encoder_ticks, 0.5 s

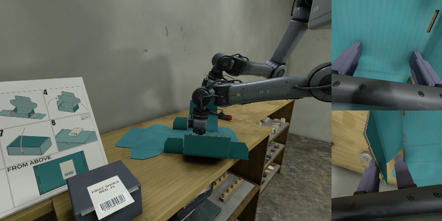R joints 13 14 -42 102 12 -93 23, 476 -98 154, 32 -12 -94, -10 98 -17, 31. L joints 10 -6 -18 72 18 -81 6, 479 112 15, 3 0 -100, -9 100 0, 90. Torso joints 717. Base. Camera 416 756 349, 29 -92 -28, -95 -30 -1
2194,2203,1565,3207,2185,988,2308,31,2167,1984,1844,2864,2256,1123,2114,90,717,0,0,2048

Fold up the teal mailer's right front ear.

1933,2041,1918,3327,2093,1076,2062,4,2158,1979,1855,2858,2248,1139,2108,90,717,0,0,2048
